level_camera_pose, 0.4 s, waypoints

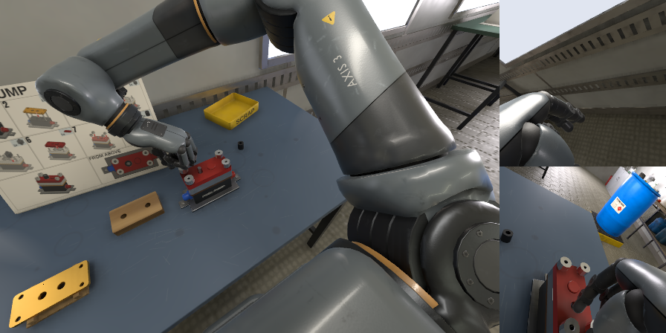R -166 332 307, 0 100 0, 100 0 4, 16, tips 17 24 124, 25 68 125, 6 44 75, -13 40 66. L -620 274 -150, -1 100 0, 97 1 -23, 96, tips 17 13 122, 29 -106 123, 6 -107 125, -18 -107 121. Base. Camera 1285, 0 74 67, 100 0 0
R458583327500600500600500504016t500500500i500500500m500500500r500500500 L345569212499600500597501477096t500500500i500500500m500500500r500500500 B500500500

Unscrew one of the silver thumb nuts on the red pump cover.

R458583327500600500561500421015m500500499r500500499
